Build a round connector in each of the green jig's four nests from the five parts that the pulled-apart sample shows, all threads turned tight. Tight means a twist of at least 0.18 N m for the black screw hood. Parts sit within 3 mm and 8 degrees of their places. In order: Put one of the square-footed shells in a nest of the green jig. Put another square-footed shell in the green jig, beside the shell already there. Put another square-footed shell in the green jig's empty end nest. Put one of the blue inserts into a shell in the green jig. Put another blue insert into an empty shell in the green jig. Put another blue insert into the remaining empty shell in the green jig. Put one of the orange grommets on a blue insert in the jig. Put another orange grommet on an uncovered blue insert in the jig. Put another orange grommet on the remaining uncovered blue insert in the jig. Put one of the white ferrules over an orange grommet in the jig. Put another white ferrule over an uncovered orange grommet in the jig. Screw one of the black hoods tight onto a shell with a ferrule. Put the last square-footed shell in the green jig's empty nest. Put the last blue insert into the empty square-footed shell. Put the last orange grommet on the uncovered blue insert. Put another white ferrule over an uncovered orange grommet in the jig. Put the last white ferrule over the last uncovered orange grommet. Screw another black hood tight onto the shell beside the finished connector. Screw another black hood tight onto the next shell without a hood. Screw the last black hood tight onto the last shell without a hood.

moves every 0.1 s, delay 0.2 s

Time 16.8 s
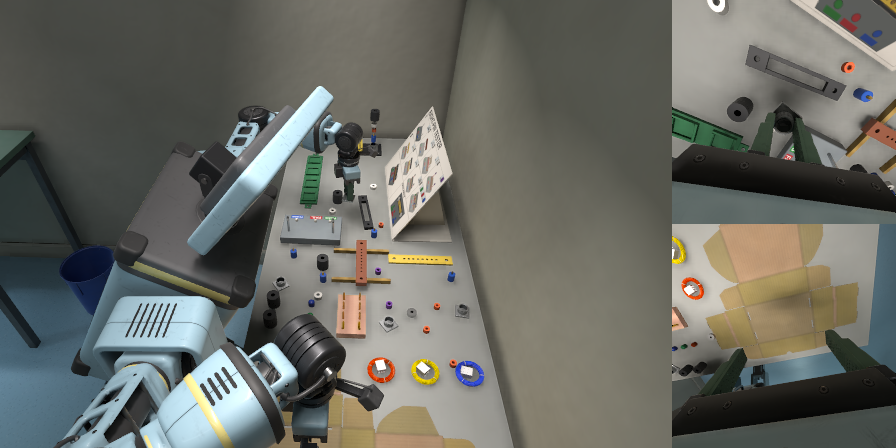C541 R489675334501600501495501400110e425631291 L509724553501600499522499403025e434671574

L482500549501497500500
L483499549500496500500
L483499550500496500500
L482500550501497500500e491504498
L482500549501497500500
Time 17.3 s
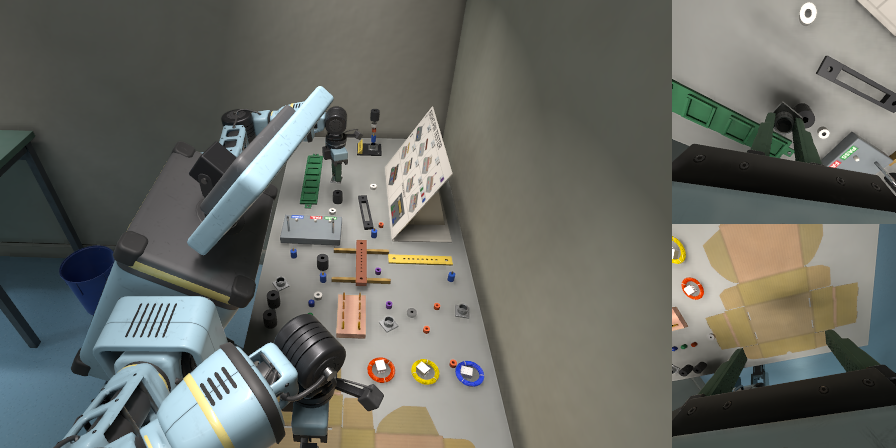C541 R489675334501600501495501400110e425631291 L498724583500600499529499404025e421674574

L483500549501497500500
L483500549501496500500
L483500550500496500500
L483502548500497500500
L485505544501497500500
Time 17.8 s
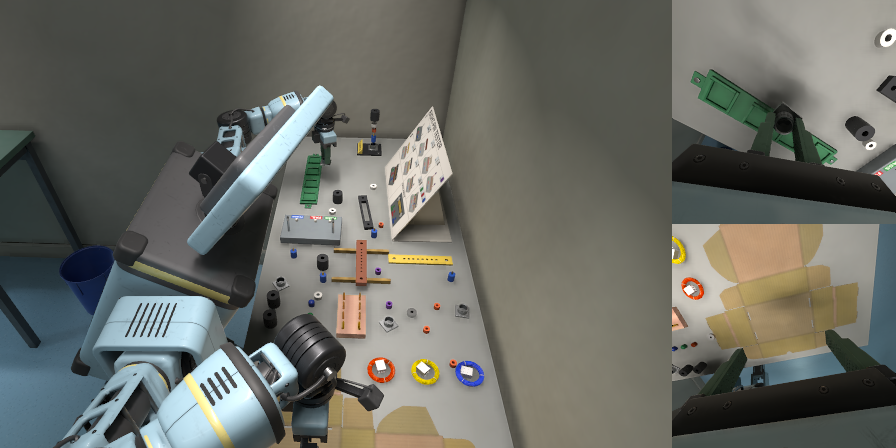C541 R489675334501600501495501400110e425631291 L488724610501600499535499406025e421674574

L488509537
L491514528501498501500
L494517518
L498516508501499500500
L500511503
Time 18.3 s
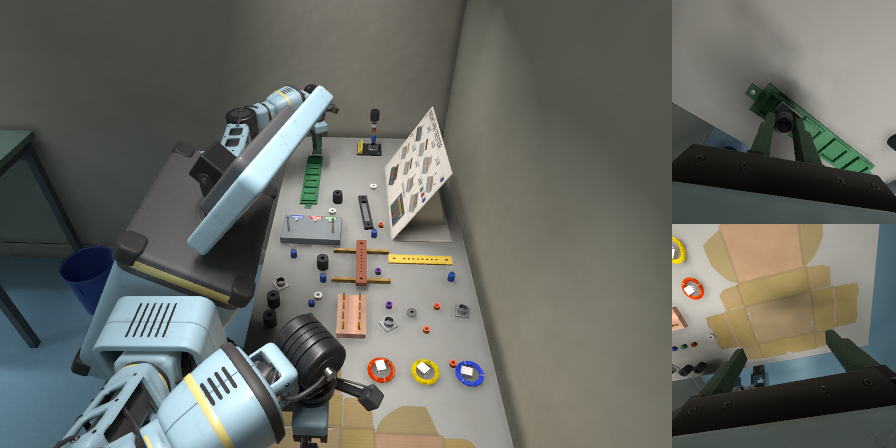C541 R489675334501600501495501400110e425631291 L481728629500600499539499408025e427673574

L500505500
hold
hold
hold
L500503499499499500500e501504499
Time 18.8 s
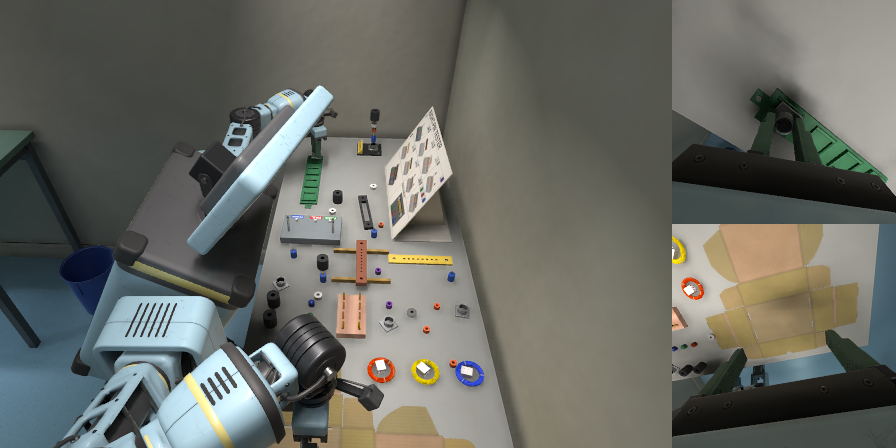C541 R489675334501600501495501400110e425631291 L480734631500600500540500408025e428673574

L499507498499498500500
L499507499
L499505500
L500506500
L500508500
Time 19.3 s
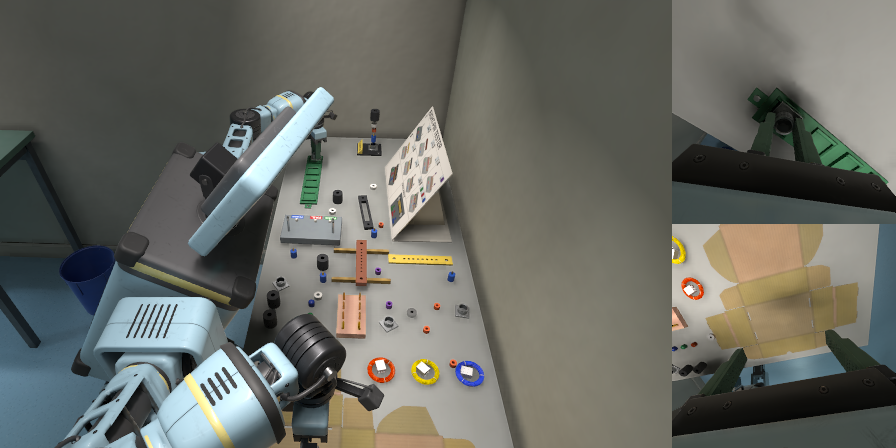C541 R489675334501600501495501400110e425631292 L480736630500600499542499409025e428674574

hold
hold
L500505500
L500502500
L500498500
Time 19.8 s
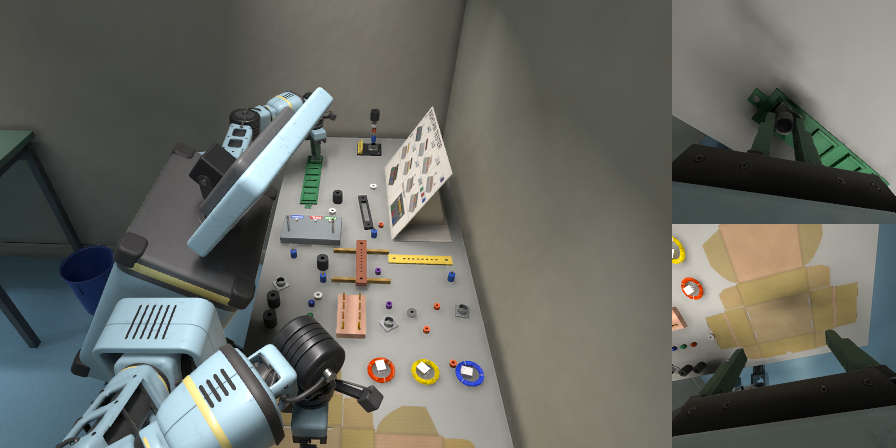C541 R488675334501600501495501400110e425631292 L480736630501600500542499409025e428674574

L500495500
L500493500
L500494500
L500496500
hold
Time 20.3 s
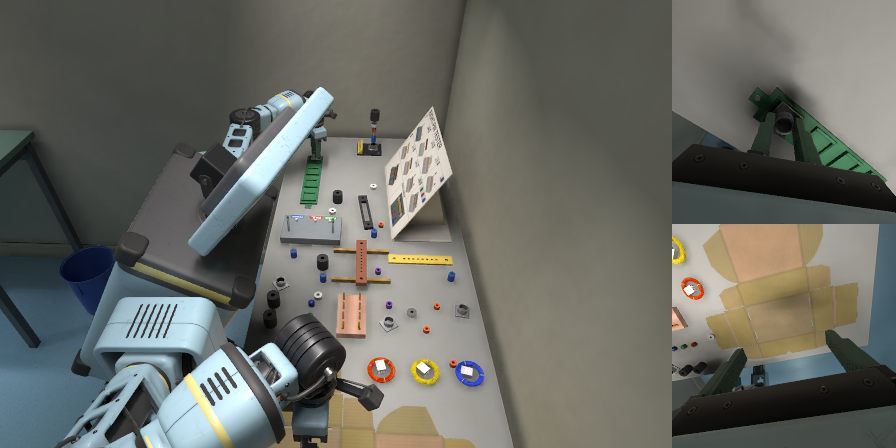C541 R489675334501600501495501400110e425631292 L480734630500600499542499409025e428673574

hold
hold
L497502500
L495504500501501500500
L496504500
L498503500
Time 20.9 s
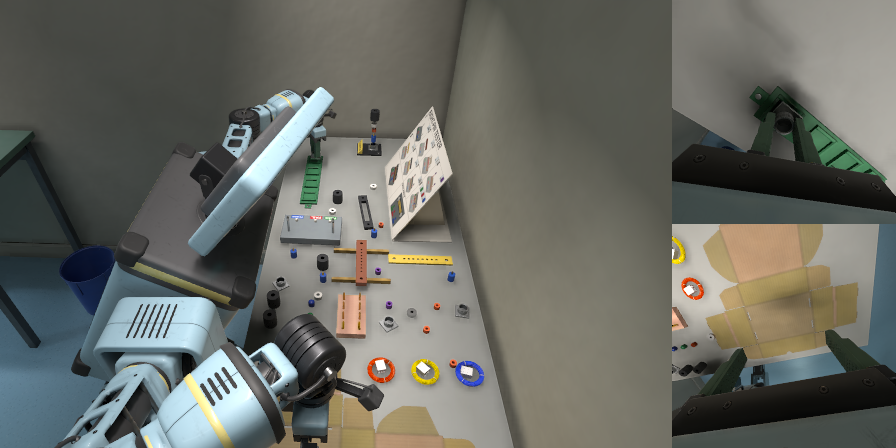C541 R489675334501600501495501400110e425631292 L479734631500600500542500409025e427674574

L500503500
L500505500
L500506500
L500507500
hold
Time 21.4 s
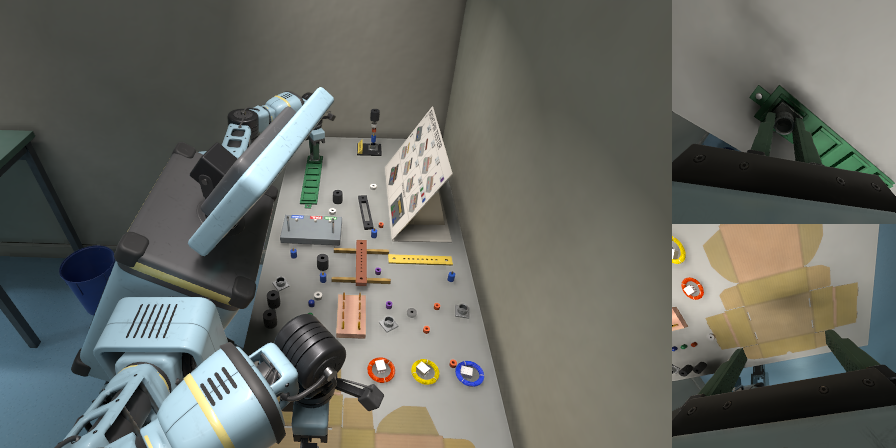C541 R489675334501600501495501400110e425631292 L478737631500600500541500409025e426674574

hold
L500501500
hold
L500501500500500500512
hold
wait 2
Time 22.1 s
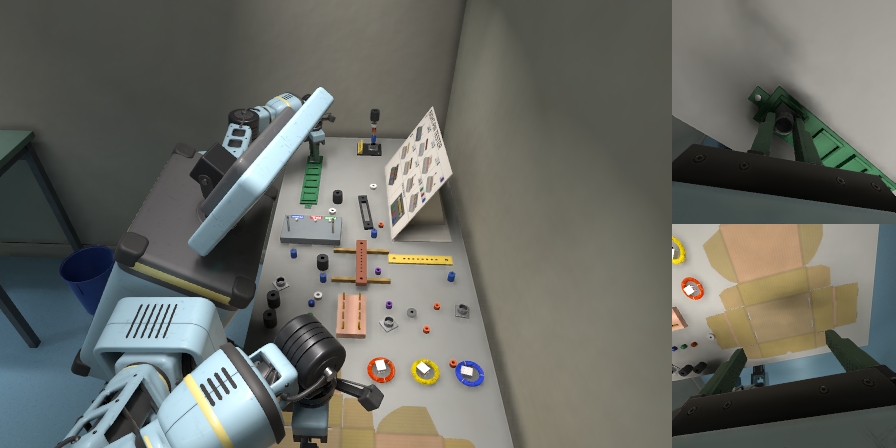C541 R489675334501600501495501400110e425631292 L478738631500600500541500409025e427674574

L500499500
L500490500
L501480498500500500504
L504476489
L507479480
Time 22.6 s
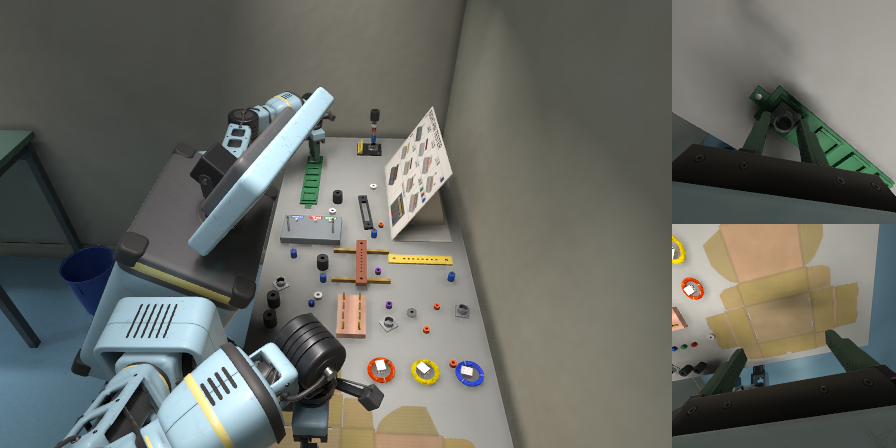C541 R489675334501600501495501400110e425631292 L478735631500600500541500409041e426674574

Re500500499 L510485469e485504498
L513490459e484506498
L516495452e486504498
L516499449e489503498
L517500447499501500500
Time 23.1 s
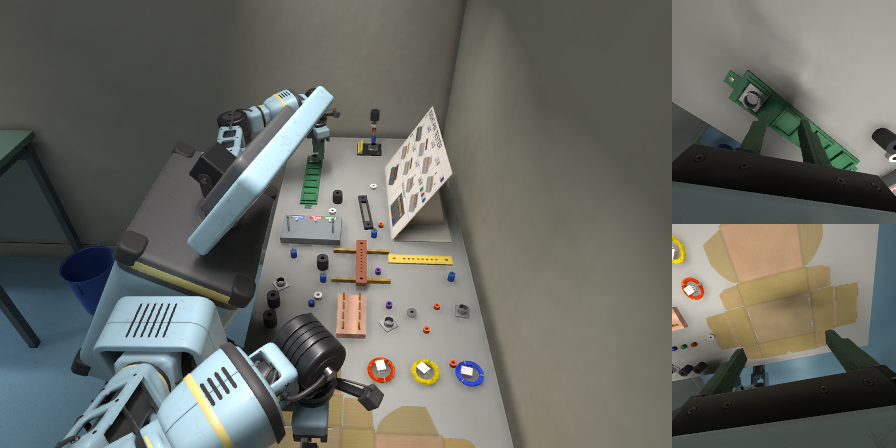C541 R489675334501600501495501400110e425631291 L484726615500600501541500409041e419675574

L517501447
L517501447
L517501447
L517500446e511500501
L516501447e514500502
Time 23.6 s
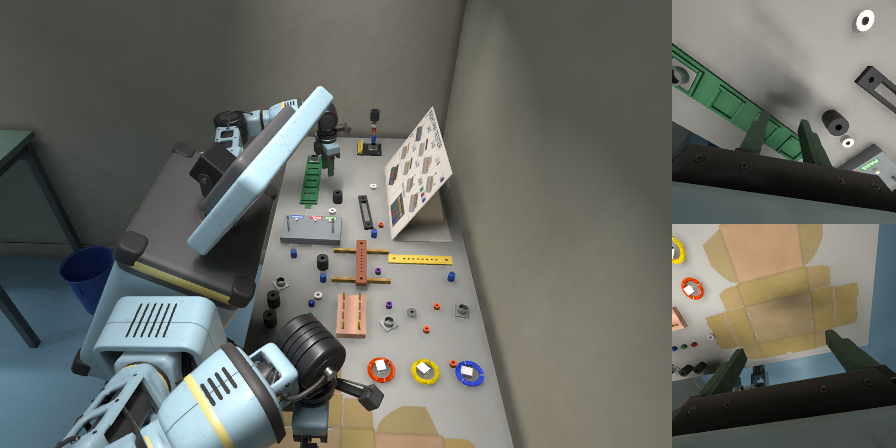C541 R489675334501600501495501400110e425631291 L493726587500600501540501408041e417675573

L516500447e518498502
L516500447e523497501
L516500447
L515500447
L514501447499501500500
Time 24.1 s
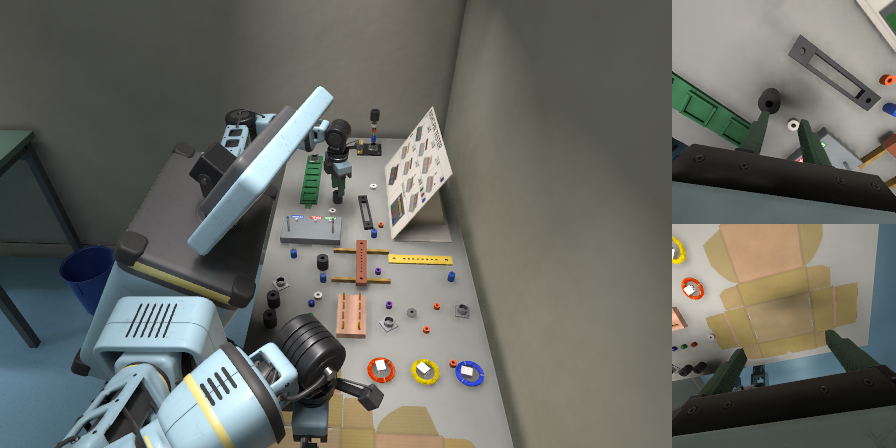C541 R489675334501600501495501400110e425631291 L502726558500600501540501408041e425674574

L515500447
L515500447
L514500447
L514500447
Re500500500 L514500447e547491485
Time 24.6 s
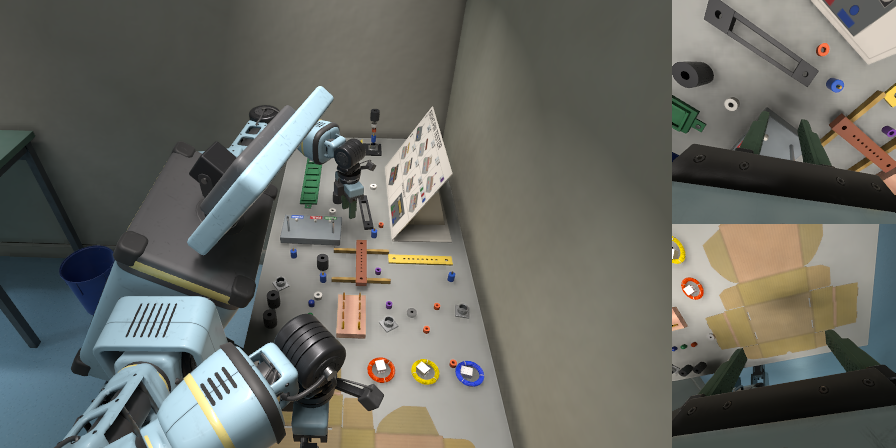C541 R489675334501600501495501400110e425631291 L510726529500600500539500408041e444670573

L513500447e548489481
L513500448
L513500447
L513500447500501500500
L512500447
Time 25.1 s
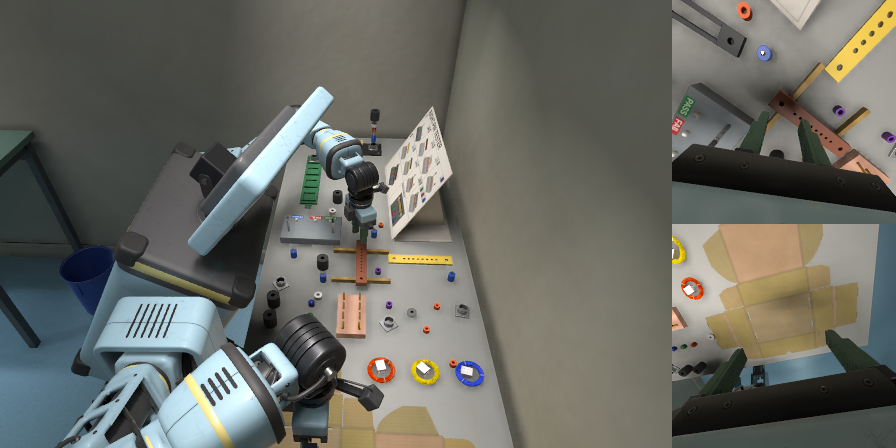C541 R489675334501600501495501400110e425631291 L517726500500600500539500408041e470666564

L512500447e541494462
L512500447e538493459
L512500446e535495457
L511501447
L512499447
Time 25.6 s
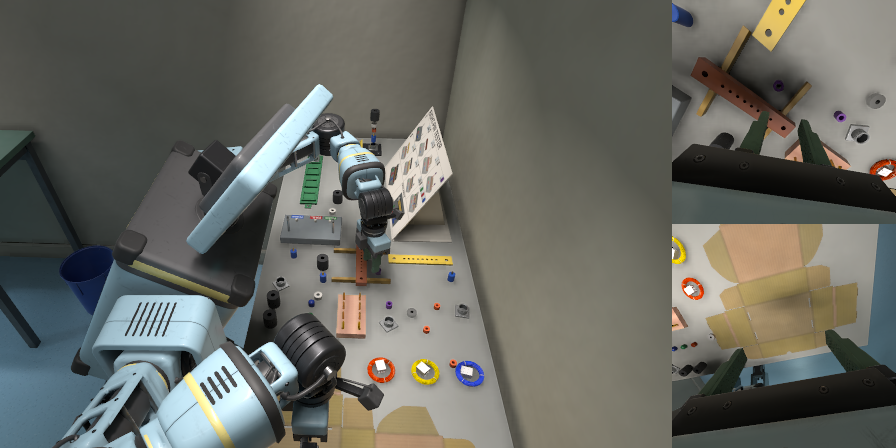C541 R489675334501600500495501400110e425630291 L524727471500600501539501408041e494663544

L512501448
L511503450e519500455
L509507457499501499500
L507510466
L504516479
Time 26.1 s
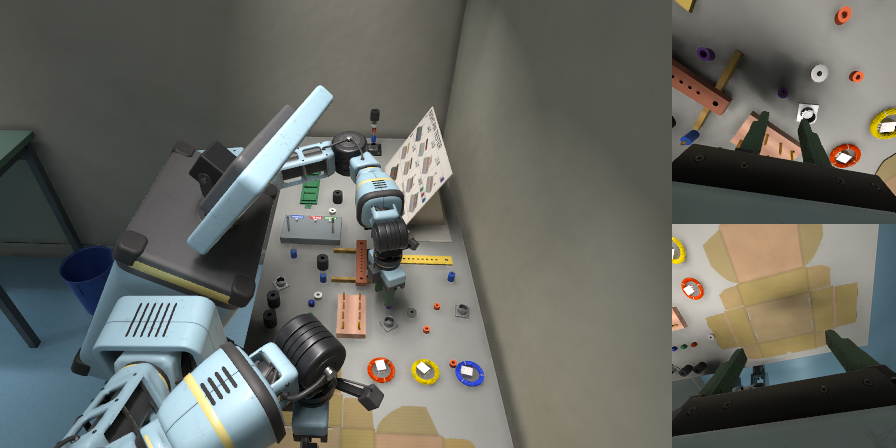C541 R489675334501600500495501400110e425631291 L530727443500600501538501408041e508664518

L503516489
L501511496
hold
L500501500
hold
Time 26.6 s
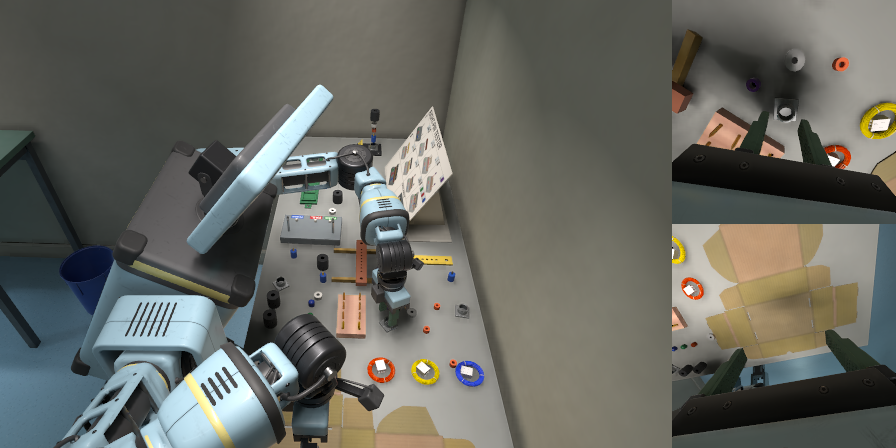C541 R489675334501600501495501400110e425631291 L532734434500600500538500407041e511668507

hold
L502504501
L504509501500500501500
L504512500
L502511499
L500509500
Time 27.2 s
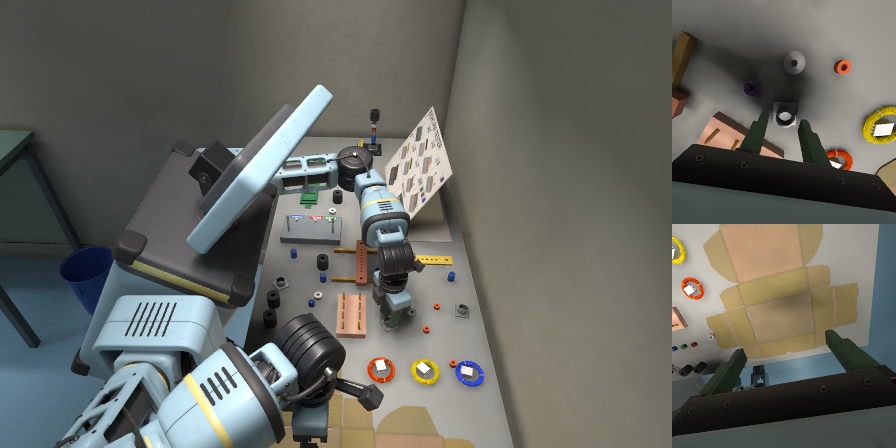C541 R489675334501600501495501400110e425631291 L533737434500600500538500407041e511670507

L500506500
hold
L500500500
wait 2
L500500500500500500481
hold
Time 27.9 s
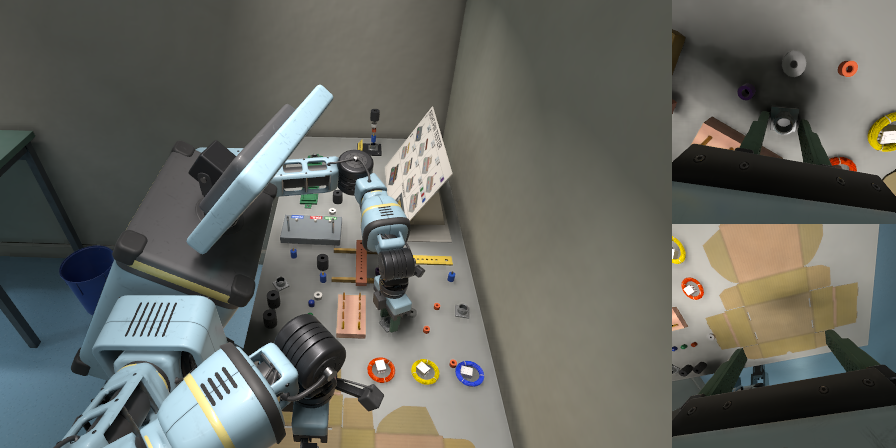C541 R489675334501600501495501400110e425631291 L533740434500600500538500407041e511671507

hold
L500500500500500500495
L500498500
L500490500e500491501
L500479501
L499474505500502500500
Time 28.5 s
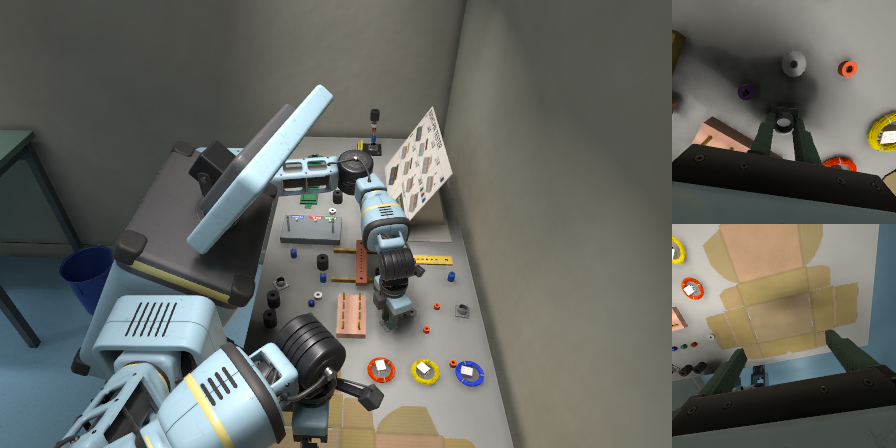C541 R489675334501600501495501400110e425631291 L533739434500600500538500407025e512670507

L498475510500503500500
L496479519500503500500
L495483529500503500500
L493489539500503500500e487492537
L491494546500504500500e483493541
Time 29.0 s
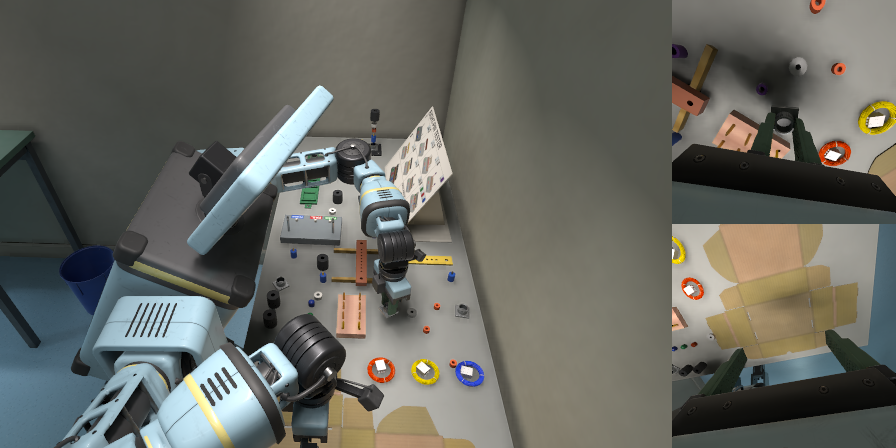C541 R489675334501600501495501400110e425631291 L532727440500600500534500406025e509664516

L490498550500505500500
L490499552501505500500
L489500552501505501500
L489500552500505501500
L489500552500504500500e465502540
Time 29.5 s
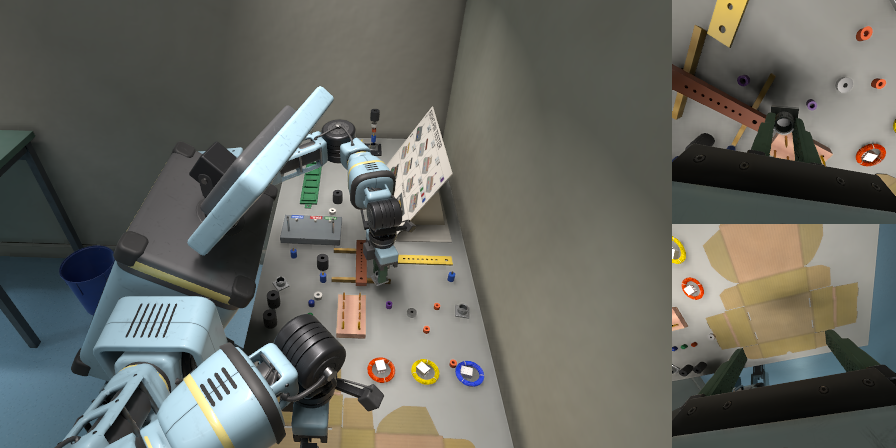C541 R489675334501600501495501400110e425631291 L527725466501600500526500403025e497663540

L489500552501504500500e463502537
L488499552501505500500e461503533
L488500552500505500500e458504531
L487500551500505500500
L486500551500505501500
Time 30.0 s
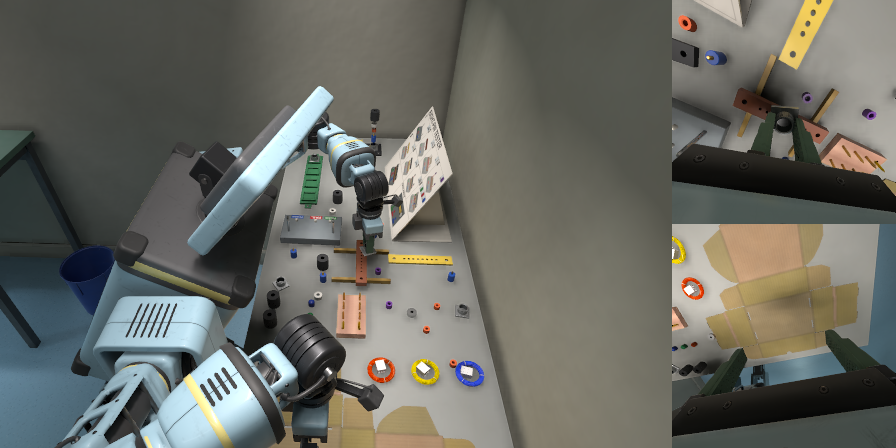C541 R489675334501600501495501400110e425631291 L521725492500600500518500402025e480665557

L486499551500505500500
L486500551501504500500
L485500551501504500500
L484500551501505500500
L483500551500505500500
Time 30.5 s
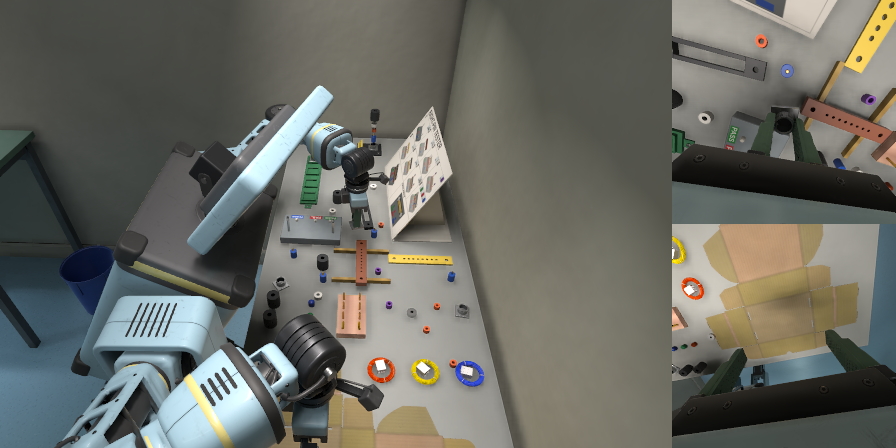C541 R489675334501600501495501400110e425631291 L513725523500600500509500400025e450669572

L483500550500505501500
L482499550501505500500e463507501
L482499550501505500500e465508500
L481500550500505500500e468508498
L481500550500505500500e471508497
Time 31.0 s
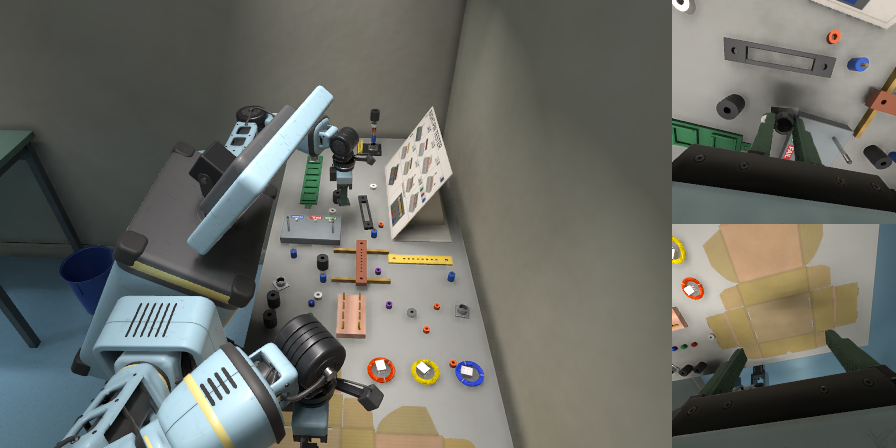C541 R489675334501600501495501400110e425631291 L504725548500600500500500400025e432672574

L480500549501505500500
L480500549501505500500
L479500549501505500500
L479499549500505500500
L479500549500505501500e488503497
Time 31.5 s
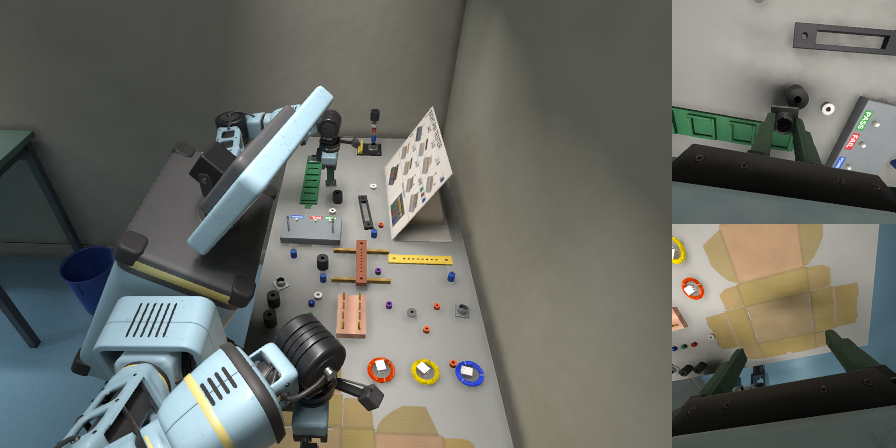C541 R489675334501600501495501400110e425631291 L493725575500600500491500400025e417675573

L479501548501504500500e492504498
L481504543501504500500e496503499
L483507538501504500500
L487512530501504500500
L490516522501503500500
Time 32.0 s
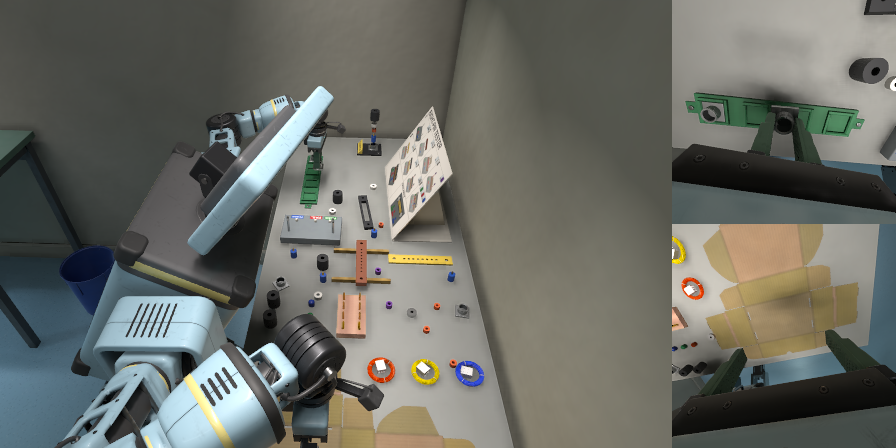C541 R489675334501600501495501400110e425631291 L482726601500600499482499402025e411676572

L494517512
L498514505500501500500
L500508501
hold
hold
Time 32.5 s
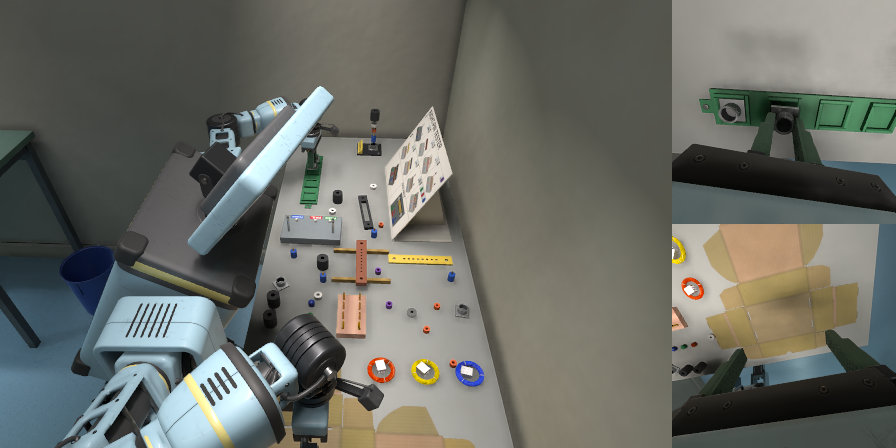C541 R489675334501600501495501400110e425631291 L477734611500600500478500403025e411676572

hold
L500503500500498500500
L500506500500496500500
L500506500
L500505500
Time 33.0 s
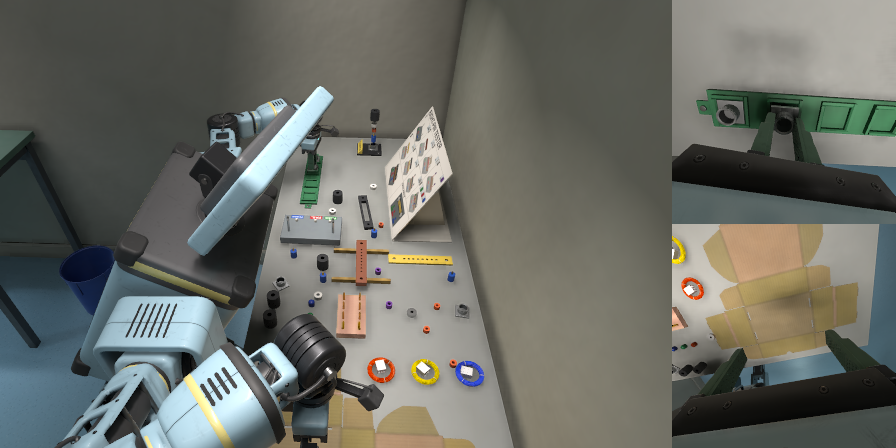C541 R489675334501600501495501400110e425631291 L477735611500600500480500402025e411676572

L500506500
L500507499
hold
L500501500
hold
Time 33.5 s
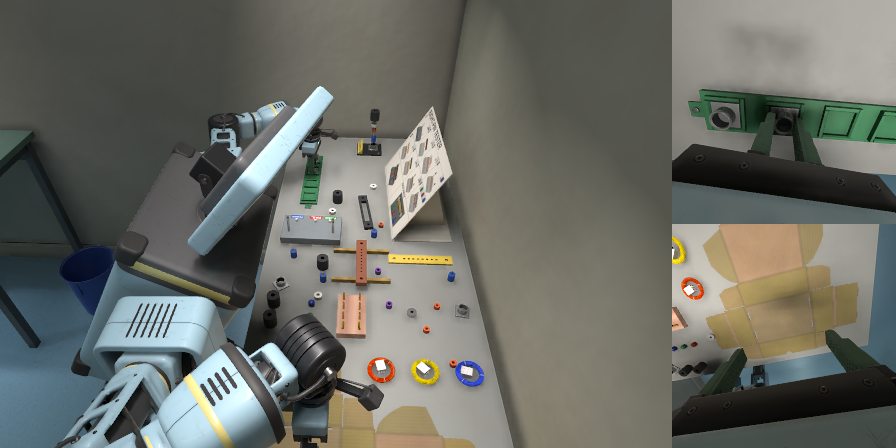C541 R489675334501600501495501400110e425631291 L477738611500600500481500402025e411676572

hold
L500501500500500500512
hold
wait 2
L500495500
L501485499
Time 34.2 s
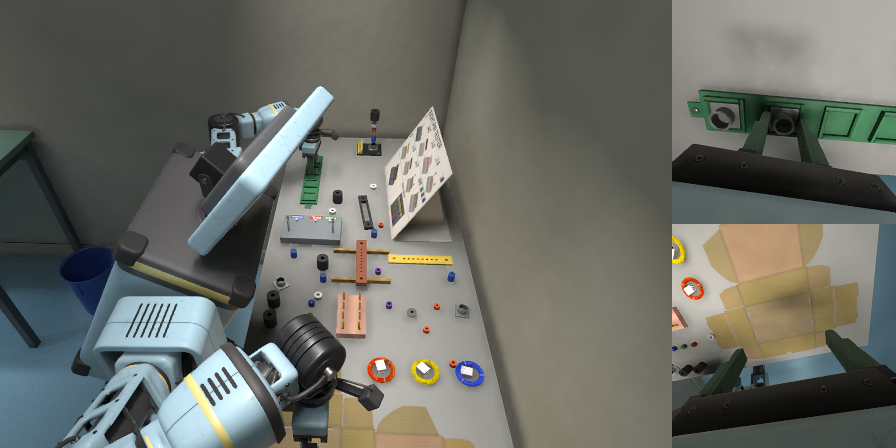C541 R489675334501600501495501400110e425631291 L477738611500600500481500402037e411676572

L503478495500500500504e500501500
L507477487500499499500e499502500
L512481478e500501500
L516487470e501501500
L521492463499500499500
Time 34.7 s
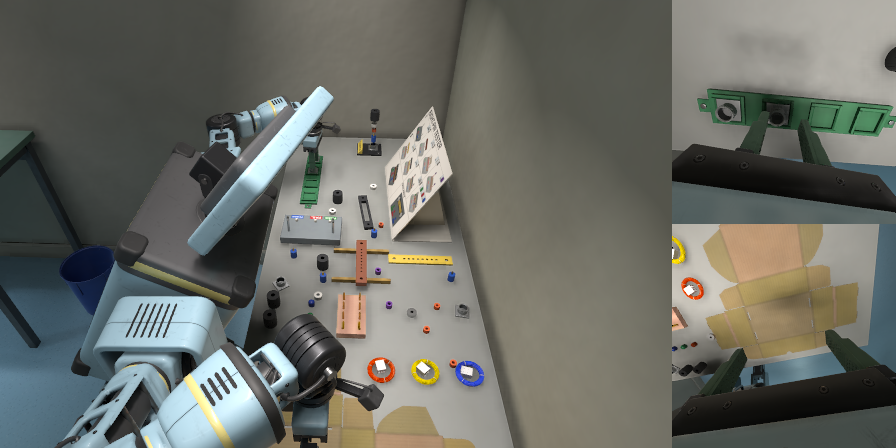C541 R489675334501600501495501400110e425631291 L479729607501600500482500402041e411676572

L525497457499500499500
L526499454499500499500
L526500453499500498500
L526500453
L527500453500499499500e522498503
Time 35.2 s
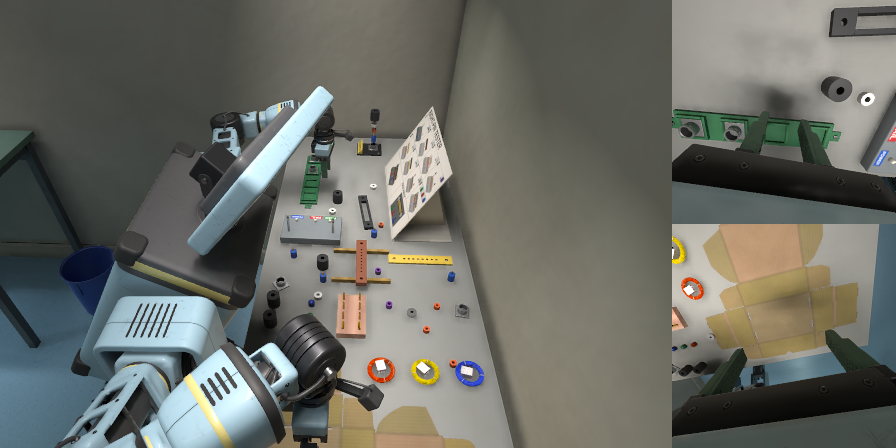C541 R489675334501600501495501400110e425631291 L493726583503600500482500402041e415675573

L527500453499499499500e525498503
L527500453499500498500e528496502
L527500453e532494501
L528500453499500499500
L528500454499499498500
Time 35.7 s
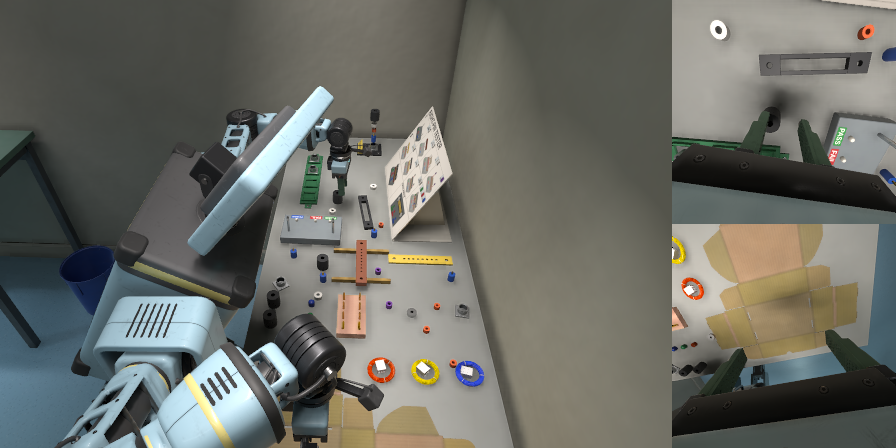C541 R489675334501600501495501400110e425631291 L508726557505600499483500401041e430673574

L527500454
L528500454
L529500454500500499500
L529500455499500498500e544491488
L529500455499500498500
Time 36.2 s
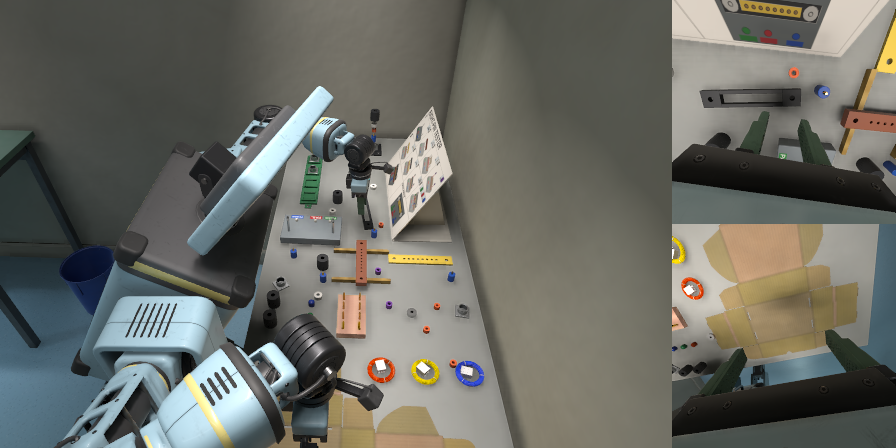C541 R489675334501600501495501400110e425631291 L522726534507600499484500401041e448670572

L529500455500500498500
L529500454
L530500455499499498500
L530500455e541494471
L530500456e539495468
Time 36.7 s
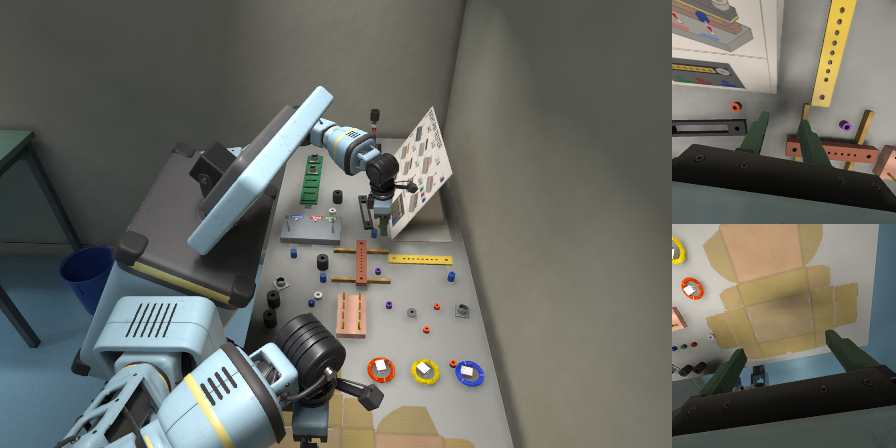C541 R489675334501600500495501400110e425631291 L540726507510599499484500401041e477666559

L531499456500500498500e537495465
L531500456
L531500456500500498500
L531501456500500498500
L532499456499499498500
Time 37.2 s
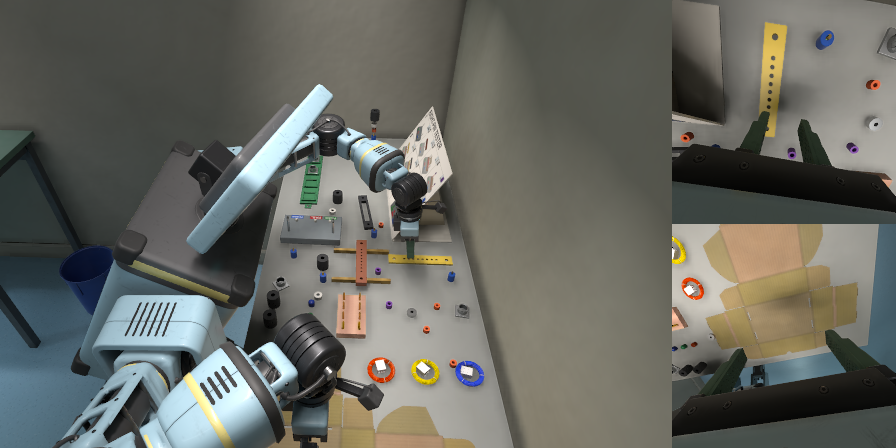C541 R489675334501600500495501400110e425630291 L555726485512599498485500401041e494664544

L531500456499499498500e525500453
L531500456500500498500
L532500457500500498500
L531502458
L527506463500500498500
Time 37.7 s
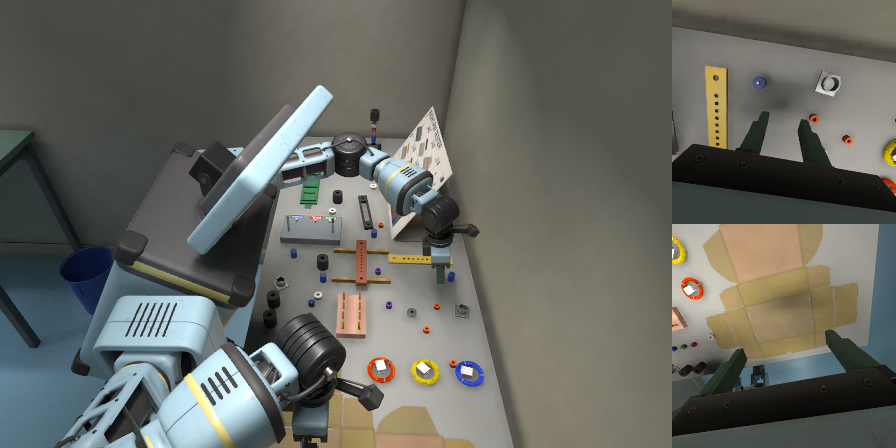C541 R489675334501600500495501400110e425631291 L572726461515599498486500401041e508665519

L522511469
L516516479500500498500
L509522490
L504522497
L502519499
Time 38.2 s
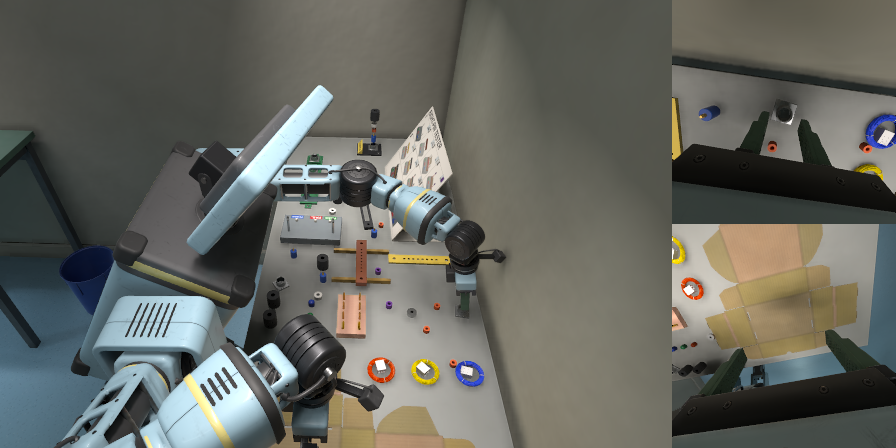C541 R489675334501600501495501400110e425631291 L583732444517599498486500401041e513670493

L501513500
hold
hold
hold
L500500501
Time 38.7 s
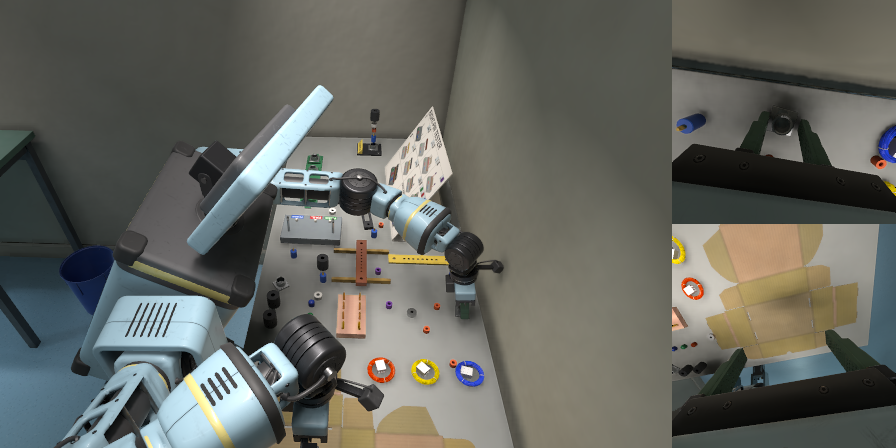C541 R489675334501600501495501400110e425631291 L584739444517599498486500401041e513675490

L500501502499499500481
hold
L499501501500500500500
hold
L500498500e501496499
L500489500500500500495e501490501
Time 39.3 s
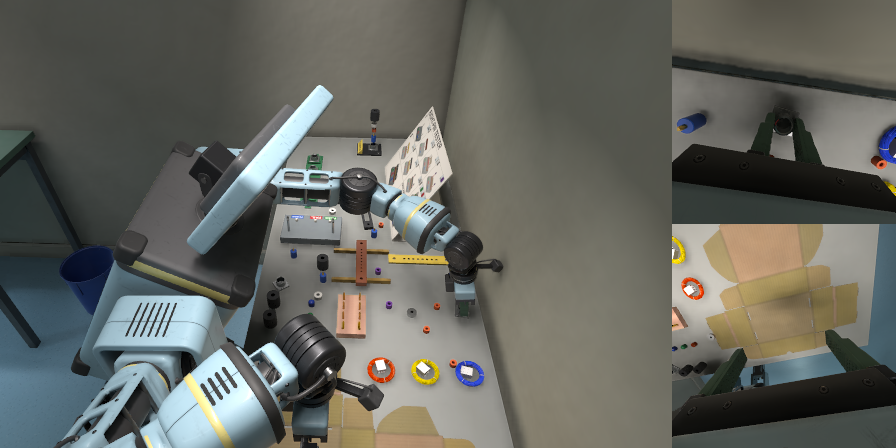C541 R489675334501600501495501400110e425631291 L584740444517598497487500401025e513676491

L499478501
L497473505
L493474508
L486479515500499501500
L480483523
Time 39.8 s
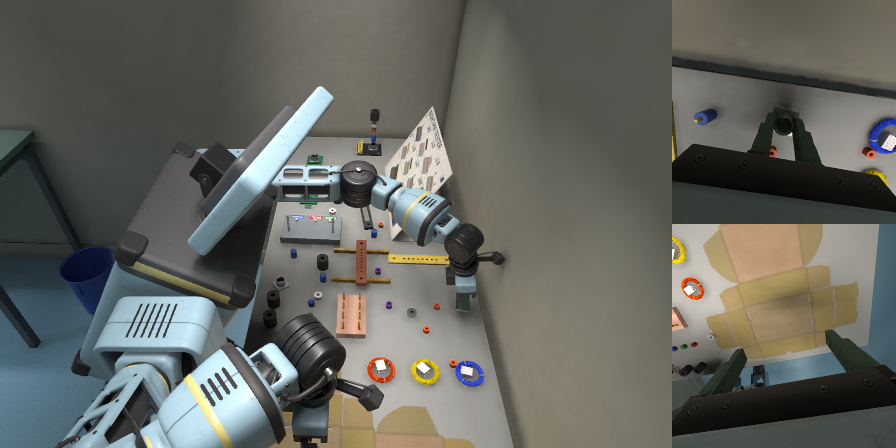C541 R489675334501600501495501400110e425631291 L583731446518598498486500401025e513669496

L475489530500499500500
L471494535500499500500e486489551
L467498538500498501500
L465499540
L465500542500499501500
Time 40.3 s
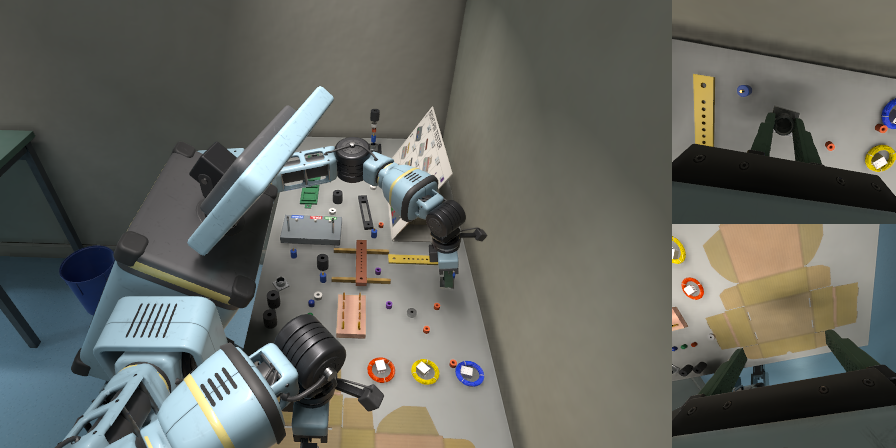C541 R489675334501600501495501400110e425631291 L572724458518598498488500401025e509664515

L464500542500499500500
L464500542500498500500e469497545
L464500542e466497543
L465500542500499501500e463501540
L464501541500499501500e461503538
